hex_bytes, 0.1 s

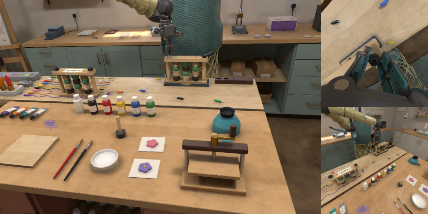R 9 426 1325, 0 100 0, -43 0 91, 28. Base. Camera 1467, -4 51 86, 100 7 0

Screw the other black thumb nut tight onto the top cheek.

808801835800800800FF1800800800
